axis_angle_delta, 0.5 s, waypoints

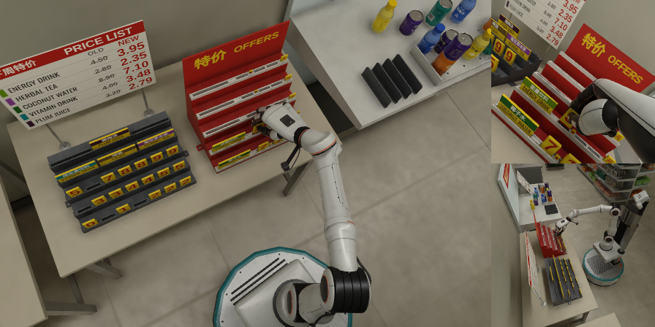R 606 -215 127, 32 4 -95, 94 5 32, 0, tips 26 76 170, 31 97 182, 5 91 183, -13 47 95, -28 47 89. Base. Camera 223 278 1353, 24 -28 -93, -58 -81 9

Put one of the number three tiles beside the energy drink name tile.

position: 0.0 0.0 -1.3; rotation: -0.17 -0.90 -0.39 0.1; thumb: -0.2 0.6 -0.3; index: 0.0 -0.7 -0.2; middle: 0.1 -0.7 -0.3; ring: -0.1 0.0 0.0; little: 0.1 0.0 0.0
base: 0.0 0.0 0.0
